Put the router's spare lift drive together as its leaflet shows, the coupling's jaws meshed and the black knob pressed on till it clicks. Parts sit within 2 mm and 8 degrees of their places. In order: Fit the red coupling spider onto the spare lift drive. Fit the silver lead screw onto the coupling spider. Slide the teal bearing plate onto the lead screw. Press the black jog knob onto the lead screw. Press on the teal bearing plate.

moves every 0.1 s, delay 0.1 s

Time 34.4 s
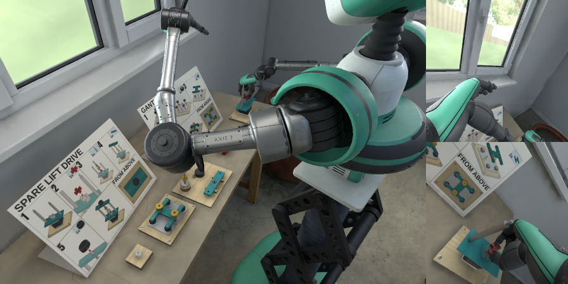C541 R546683553505598518410496544003t514534624i516559625m507545565r490543558l479541553e640618500 L487574480550554568574515434096t515512623i521394624m504394625r487393622l472396602e482598359

Rt501505499
R502501502t501506499
R501501502t501506498
R500501501
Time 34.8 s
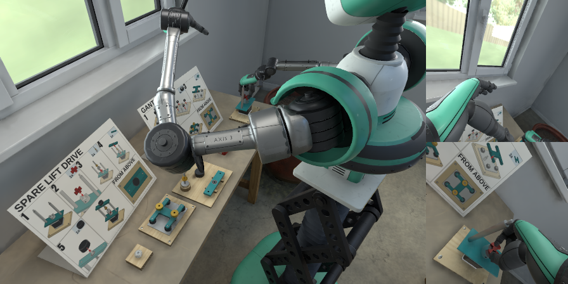C541 R546683553505598518410496544003t515534624i516560625m507545565r490543558l479541553e640618500 L487574480550554568574515434096t515512623i521394624m504394625r487393622l472396602e482598359

R499502501
R500504501
R500505501
R500500500
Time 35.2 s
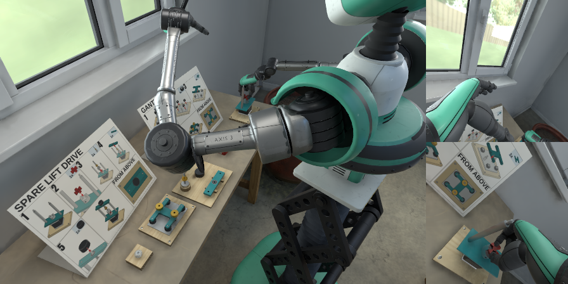C541 R546683553505598518410496544003t515534624i516559625m507545565r490543558l479541553e640618500 L487574480550554568574515434096t515512623i521394624m504394625r487393622l472396602e482598359

R500500501
hold
hold
hold
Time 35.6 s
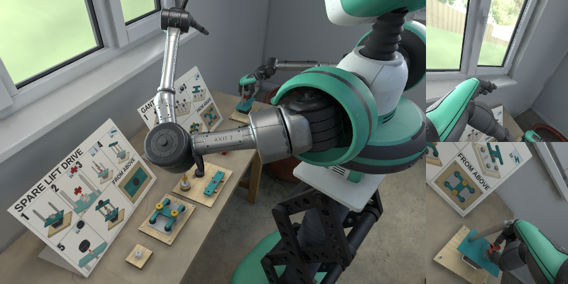C541 R546683553505598518410496544003t515533624i516559625m507545565r490543558l479541553e640618500 L487574480550554568574515434096t515512623i521394624m504394625r487393622l472396602e482598359

hold
R500500501
R500495501
R500491501
R496490500
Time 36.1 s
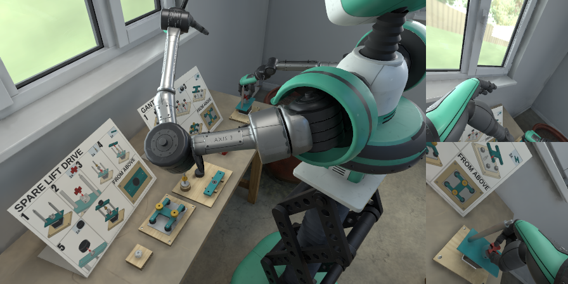C541 R546683554505598518410497544003t515534624i516559625m507545565r490543558l479541553e640618500 L487574480550554568574515434096t515512623i521394624m504394625r487393622l472396602e482598359

R493492498
R494494498
hold
hold
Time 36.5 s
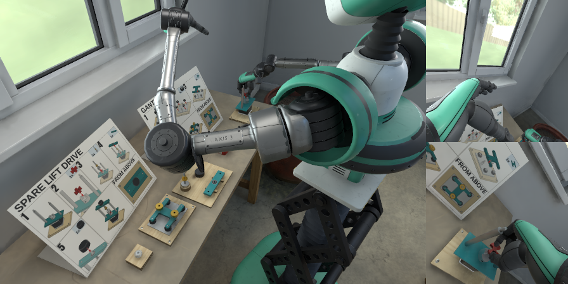C541 R544680553505598518410496544003t515534624i516559625m507545565r490543558l479541553e639617500 L487574481550554568574515434096t515512623i521394624m504394625r487393622l472396602e482598359

hold
R501501500499501498500
R501502500498502495500
R500502500497502494500
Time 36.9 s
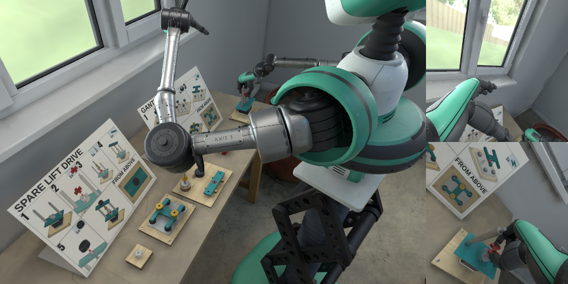C541 R545680553507598517411499545003t515534624i516559625m507545565r490543558l479541553e638617500 L487574481550554568574515434096t515512623i521394624m504394625r487393622l472396602e482598359

R500503500
R500503500
R501503501
hold
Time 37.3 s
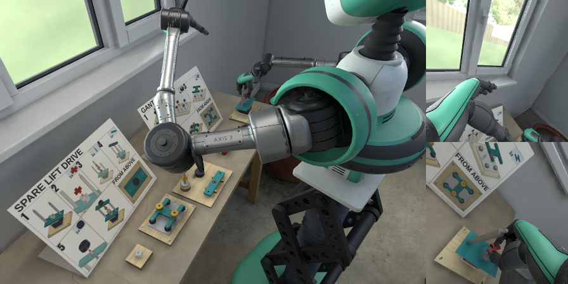C541 R545681553511598515411504546003t515534624i516559625m507545565r490543558l479541553e636617501 L487574481550554568574514434096t515512623i521394624m504394625r487393622l472396602e482598359

R501501501
R501501501
R501502502
R501502502
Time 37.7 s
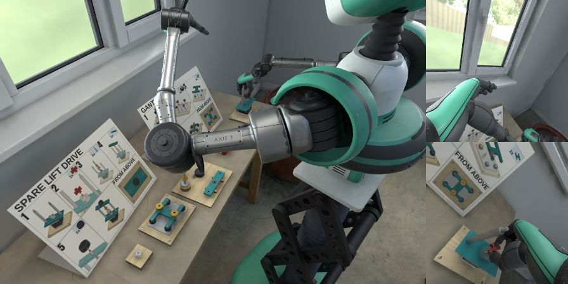C541 R545682554511598515411503546003t515534624i516559625m507545565r490543558l479541553e636617500 L487574481550554568574515434096t515512623i521394624m504394625r487393622l472396602e482598359

R501502501
R501503501
hold
R501503500
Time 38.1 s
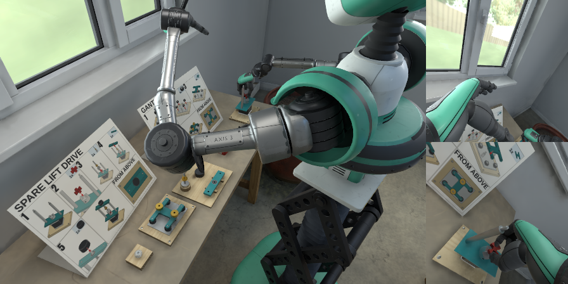C541 R545682554511598515411503546003t515534624i516559625m507545565r490543558l479541553e635617500 L487574480550554568574515434096t515512623i521394624m504394625r487393622l472396602e482598359

hold
hold
hold
R500501500
R500500500
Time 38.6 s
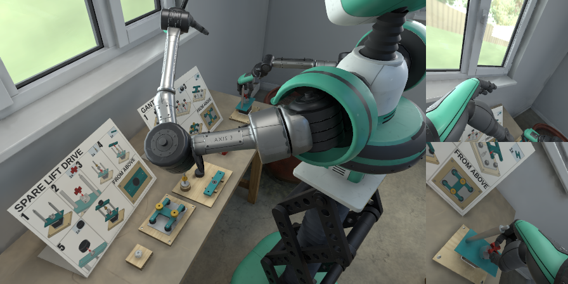C541 R545682554511598515411503546003t515534624i516559625m507545565r490543558l479541553e635618500 L487574480550554568574515434096t515512623i521394624m504394625r487393622l472396602e482598359

R500498500
R501497500
R500497499
R498498498
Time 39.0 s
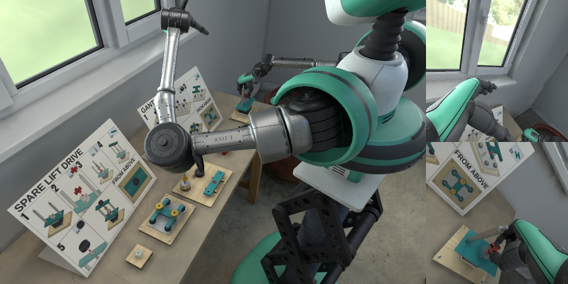C541 R546682554511598515411503546003t515534624i516559625m507545565r490543558l479541553e636617500 L487574481550554568574514434096t515512623i521394624m504394625r487393622l472396602e482598359

R498500498
R499501498
R500502499
R500503500
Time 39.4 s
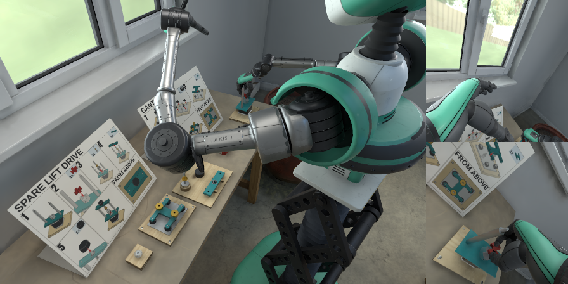C541 R545682554511598515411503546003t515534624i516559625m507545565r490543558l479541553e635618500 L487574480550554568574515434096t515512623i521394624m504394625r487393622l472396602e482598359

R500503500
R500503500
R500504500
hold
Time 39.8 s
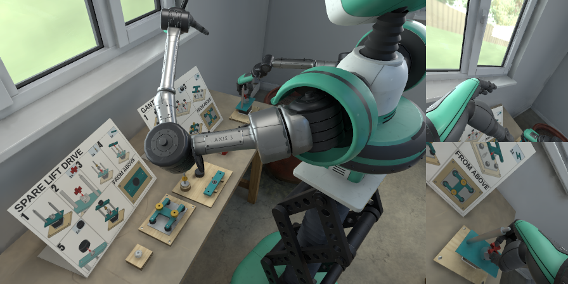C541 R545682554511598515411503546003t515534624i516559625m507545565r490543558l479541553e635618500 L487574480550554568574515434096t515512623i521394624m504394625r487393622l472396602e482598359

hold
R500502499
hold
R501501499500501500500
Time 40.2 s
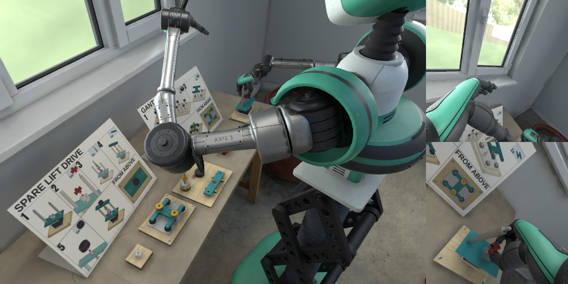C541 R545683554511598515411503546003t514534624i516559625m507545565r490543558l479541553e635618500 L487574480550554568574515434096t515512623i521394624m504394625r487393622l472396602e482598359

R501499499500501501500
R503499498500502504500
R505500497499503507500
R505500497499503506500
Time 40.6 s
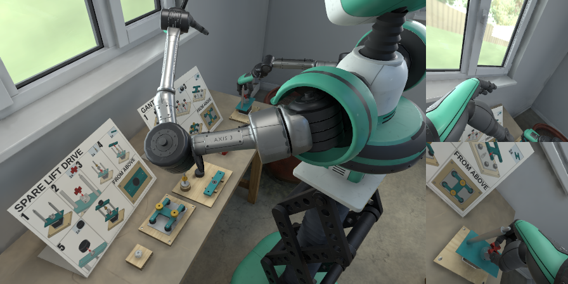C541 R545682553509599515412501547003t515534624i516559625m507545565r490543558l479541553e637618500 L487574481550554568574514434096t515512623i521394624m504394625r487393622l472396602e482598359

hold
hold
hold
hold
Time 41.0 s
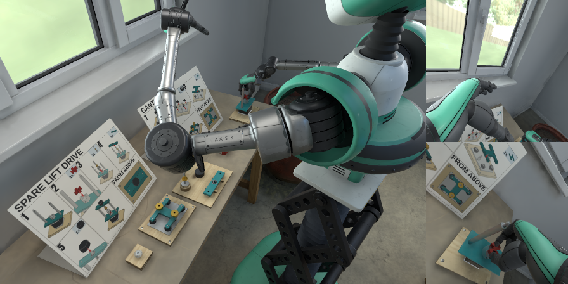C541 R546682553504599514413497549003t515534624i516559625m507545565r490543558l479541553e640618499 L487574480550554568574515434096t515512623i521394624m504394625r487393622l472396602e482598359

hold
R501500500500499500500
R501500500500497500500
R501500500500497500500
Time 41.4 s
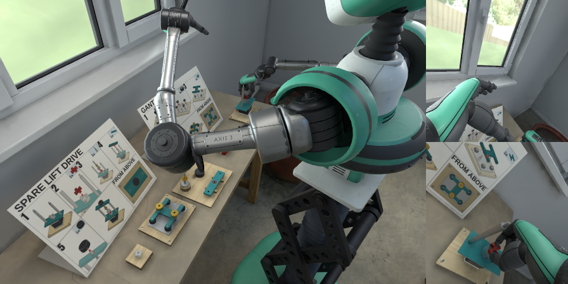C541 R546683553504599514413497549003t515534624i516559625m507545565r490543558l479541553e640618499 L487574481550554568574515434096t515512623i521394624m504394625r487393622l472396602e482598359

R500501499
R500503499
R500503500
R500503500
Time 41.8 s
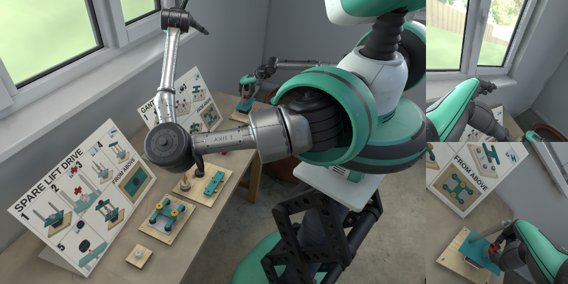C541 R546683553504599514412497547003t515534624i516559625m507545565r490543558l479541553e640618500 L487574481550554568574515434096t515512623i521394624m504394625r487393622l472396602e482598359

R500503499
R500503499
R500504499
R500499499
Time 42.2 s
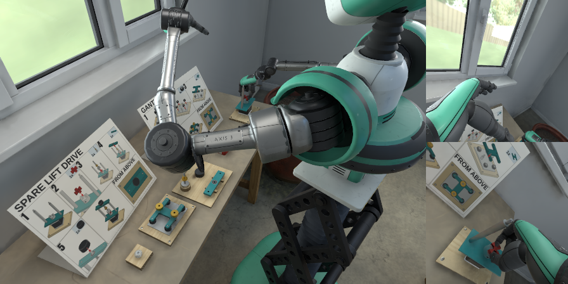C541 R547684553504599514412497547003t514534624i516559625m507545565r490543558l479541553e640619499 L487574481550554568574515434096t515512623i521394624m504394625r487393622l472396602e482598359

hold
hold
hold
hold
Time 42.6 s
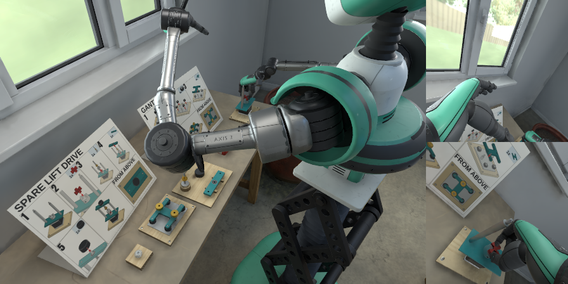C541 R547684553504599514412497547003t514534624i516560625m507545565r490543558l479541553e640619499 L487574481550554568574514434096t515512623i521394624m504394625r487393622l472396602e482598359

hold
hold
hold
R500500500
R500501500
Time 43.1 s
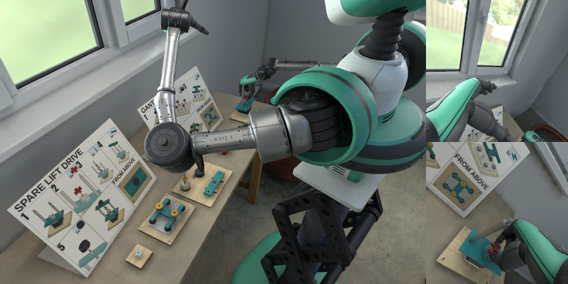C541 R547684553504599514412497547003t514535624i516560625m507545565r490543558l479541553e640619499 L487574481550554568574514434096t515512623i521394624m504394625r487393622l472396602e482598359

R500502500t501505499i501495499
R500502500
R500503500t501506499i501494499
R500500500
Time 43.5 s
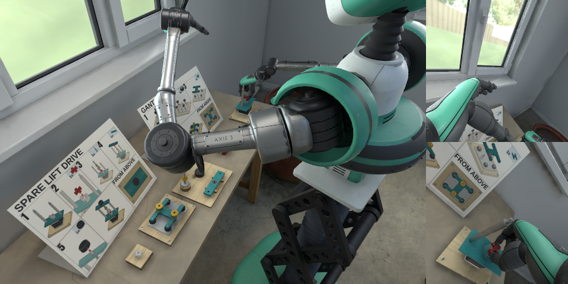C541 R547684553504599514412497547003t515534624i516560625m507545565r490543558l479541553e639619499 L487574480550554568574515434096t515512623i521394624m504394625r487393622l472396602e482598359

Ri501494498
Rt501507498i501493498
hold
hold
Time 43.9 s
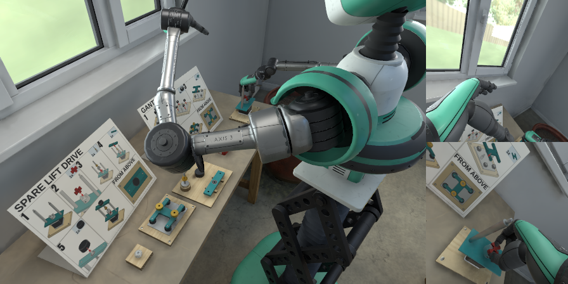C541 R547684553504599514412497547003t515534624i516559625m507545565r490543558l479541553e640619499 L487574481550554568574515434096t515512623i521394624m504394625r487393622l472396602e482598359

hold
Rl500500499
R500500500500499500500t500502499i500497499m500500501r500499501l500499501
Rt500492500i499507500m500498504r500498504l500499502
Rt500484500i499516500m500497506r500499503l501498506
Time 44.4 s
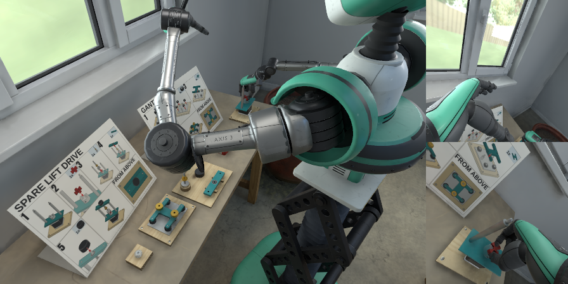C541 R547684553504599514411497546003t515534624i516560625m507544565r490542558l479541553e640619499 L487574481550554568574515434096t515512623i521394624m504394625r487393622l472396602e482598359

Rt500483500i499517500m499500507r500499507l500499505
Rt500488500i500511500r500499505
Rt500496500i500504500m500501503r500499503l500500502
Rr500500501
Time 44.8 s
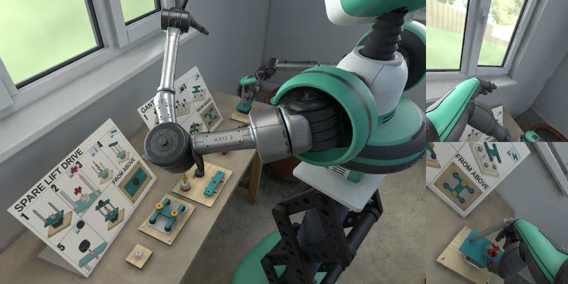C541 R547684553504599514411497546029t515517624i515577625m506544573r490540565l478539558e640619499 L487574481550554568574515434096t515512623i521394624m504394625r487393622l472396602e482598359

Rm500500501
R500498500
R500489499502500498500
R500478499503500496500
R500466499504500496500
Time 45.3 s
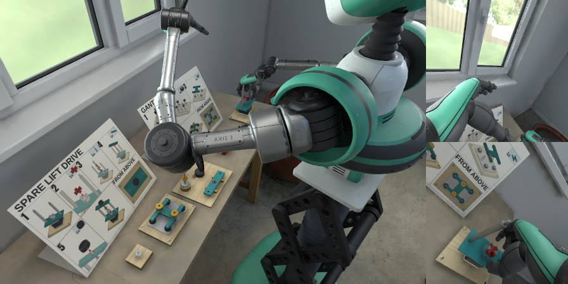C541 R547681553506599515411498546029t515517624i515577625m506543574r490540566l479539559e640618500 L487574481550554568574514434096t515512623i521394624m504394625r487393622l472396602e482598359

R500460499504500496500
R500461500503500497500
R500466500
R500473500
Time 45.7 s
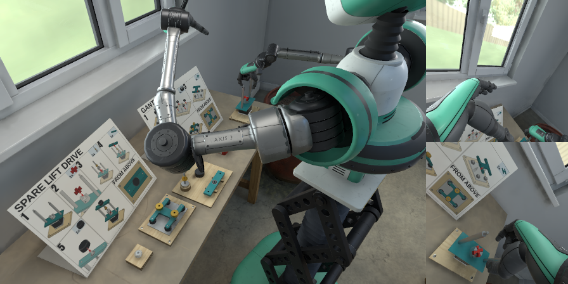C541 R547666553510597520411500546029t515517624i515577625m506543574r490540566l479539559e641614502 L487574480550554568574515434096t515512623i521394624m504394625r487393622l472396602e482598359

R500481500500500500500
R500490500
R500496500
hold
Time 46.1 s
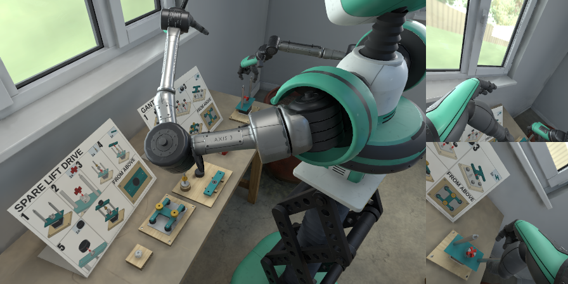C541 R547659553510597520411500546029t515517624i515577625m506543574r490540566l479539559e642611503 L487574481550554568574515434096t515512623i521394624m504394625r487393622l472396602e482598359

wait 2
Rt500497501i501504501m500500504
Rt500488502i501512502m499504521
Rt500479500i505521500m499525542
Rt501478498i506519498m499548542
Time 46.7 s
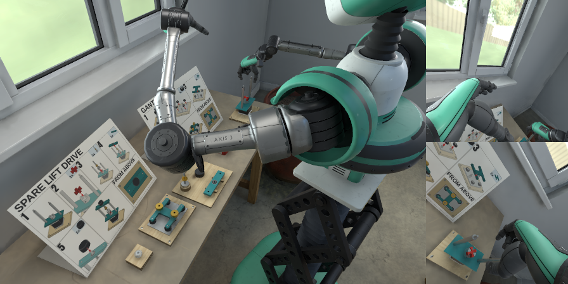C541 R547659553510597520411500546037t515512625i516583627m506543582r490540566l479539559e642611503 L487574481550554568574515434096t515512623i521394624m504394625r487393622l472396602e482598359

Rt500483498i504513498m501556526
Ri504508498m501534507
Rm501517500
hold
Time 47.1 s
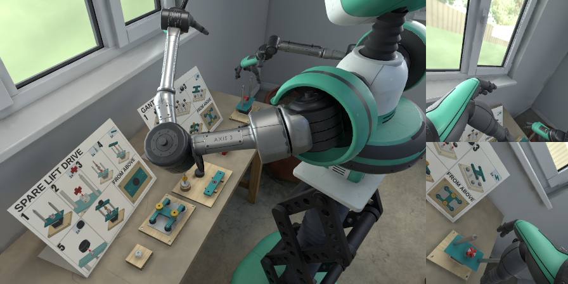C541 R547659553510597520411500546096t515489623i522604625m506600626r490540566l479539559e642611503 L487574481550554568574515434096t515512623i521394624m504394625r487393622l472396602e482598359

hold
hold
hold
R499503497t500509501i500492501m500496500
R496504493500499501500t500515501i500486501m500490500
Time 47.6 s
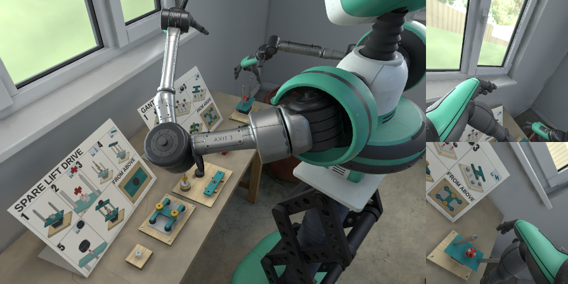C541 R547659553510597520411500546096t515488623i524605624m506606625r490540566l479539559e642611503 L487574481550554568574515434096t515512623i521394624m504394625r487393622l472396602e482598359

R491491483500497503500t500516501i500485501m500487500
R487476473501495506500t500514500i500487500m500488500
R484476465503494511500t500514500i500487500m500488500
R483487461504493515500t500513500i500488500m500488500
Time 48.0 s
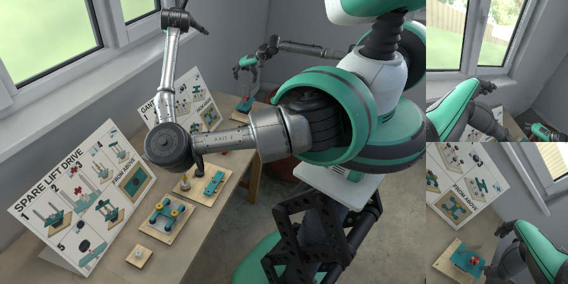C541 R542654545503598522409493541065t515508624i523586625m506591625r490540566l479539559e643611503 L487574481550554568574514434096t515512623i521394624m504394625r487393622l472396602e482598359

R482498461505493517500t500512500i500488500m500488500
R482503462504493517500t500504500i500495500m500488500e513510491
R480507458503492515500t500502500i500496500m501495500e507513490
R477508455502491513500t500502500i500498500m501495500
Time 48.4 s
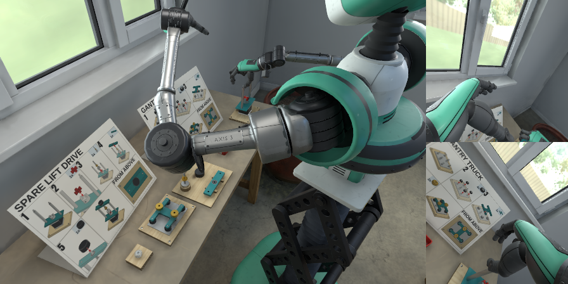C541 R533653529478594527410470531040t515520624i523574625m506575625r490540566l479539559e649614500 L487574480550554568574515434096t515512623i521394624m504394625r487393622l472396602e482598359

R475507452501491509500t500499500i500499500m500499500
R474507452499492505500t501506499i500496499m500496499r500500499l500500499
R474506453498493503500t500501500i500499500m500499500r499500500l501500500
R474507453498493502500t500504500i500498500m500498500
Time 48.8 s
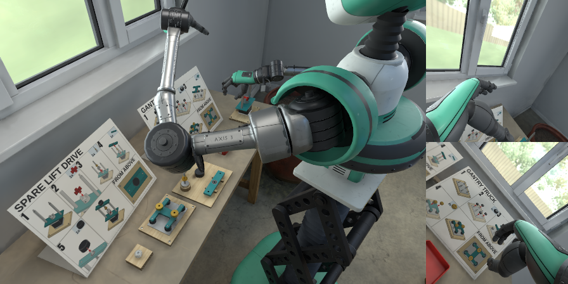C541 R522656509464590524411459520033t515523624i523570625m506572625r490540566l479539559e647622495 L487574480550554568574515434096t515512623i521394624m504394625r487393622l472396602e482598359

R474507453498492501500t501510498i500495499m500495499r500500497l500500498
R474507453498492501500t500499500i500501500m500500501r501500500l500500501
R474506453498492501500m500502501r500500501l500500501e474514491
R474507452498492501500e473513489
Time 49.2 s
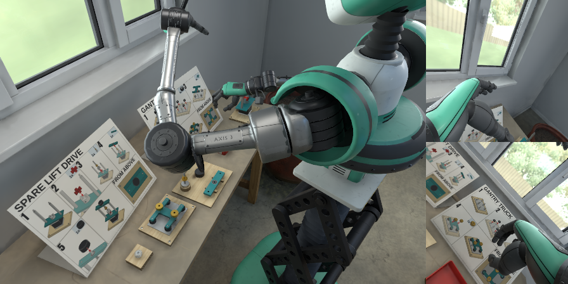C541 R511659489461590517410458511028t515526623i523569625m507570625r490540565l479539559e637630491 L487574481550554568574515434096t515512623i521394624m504394625r487393622l472396602e482598359

R473506453499492502500e472513487
R473506453499493502500e472513485
R474506453498493500500
R474506453498493498500
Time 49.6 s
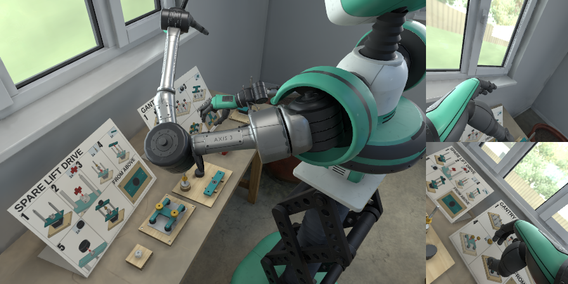C541 R500663469458590511410457502034t515522624i523571625m506572626r490540566l479539560e625636485 L487574481550554568574515434096t515512623i521394624m504394625r487393622l472396602e482598359

R473506453499493493500
R472506454499493488500
R473505457499493485500
R475504460500494483500
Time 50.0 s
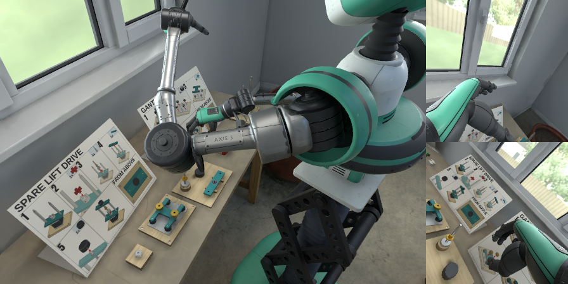C541 R489666449468595505405469494034t515522624i523571625m506572626r490540566l479539560e608637479 L487574481550554568574515434096t515512623i521394624m504394625r487393622l472396602e482598359

R477504461501494483500
R478504460501494485500e452476479
R481506465500495490500e460473486
R484509473500497494500e470475492
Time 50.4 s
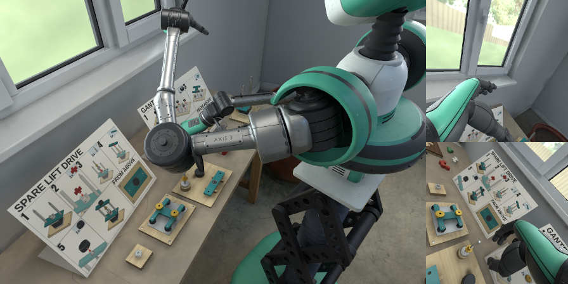C541 R480668433490599504401491485034t515522624i523571625m506572626r490540566l479539560e587629470 L487574481550554568574514434096t515512623i521394624m504394625r487393622l472396602e482598359

R492514486500498498500e484484498
R497514496e494491502
R500509501e499496503
R501504501
